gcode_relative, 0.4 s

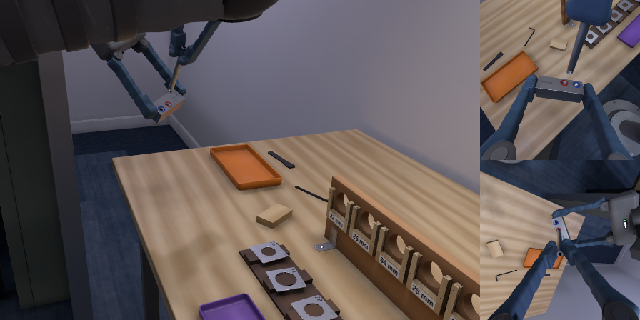R 603 -52 323, 3 47 -88, -15 87 46, 8. L 610 16 223, 30 -54 -78, -95 -27 -17, 79. Camera 91 -671 471, 67 62 -40, 69 -72 4

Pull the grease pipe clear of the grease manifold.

T1 G91 G1 X5.1 Y-0.4 Z-2.1 A0.3 B1.1 C-4.8 S0.0
T2 G91 G1 X38.3 Y-2.3 Z-59.5 A-9.2 B-1.2 C8.4 S69.3
